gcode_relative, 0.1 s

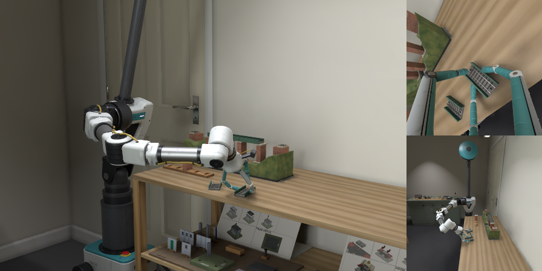R 733 -42 827, -6 67 -74, 7 -74 -67, 42, tips 0 -24 198, 26 12 199, -26 12 199. Camera 1770 -1704 1390, -59 79 -18, 80 60 0

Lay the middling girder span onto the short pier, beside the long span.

G91 G1 X0.0 Y0.0 Z0.0 A0.0 B0.0 C0.0 S24.7
